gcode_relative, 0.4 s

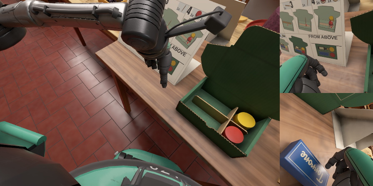R 628 -276 34, 38 13 -91, -31 95 0, 36, tips 15 12 125, 15 82 126, 6 44 74, -10 40 66, -21 39 59. L 377 35 163, -13 -21 -97, -97 -17 17, 36, tips 15 -12 124, 15 -81 125, 6 -43 74, -10 -40 66, -22 -39 59. Base. Head 17 51. Camera 131 22 463, 48 18 -86, 29 -95 -4

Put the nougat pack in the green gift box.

T1 G91 G1 X0.3 Y-0.3 Z-3.1 A0.0 B0.0 C0.0 S37.6
T1 M100 (thumb) 0.0 -2.3 0.0
T1 M100 (index) 0.0 1.0 0.0
T2 G91 G1 X0.0 Y0.0 Z0.0 A0.0 B0.0 C0.0 S36.1
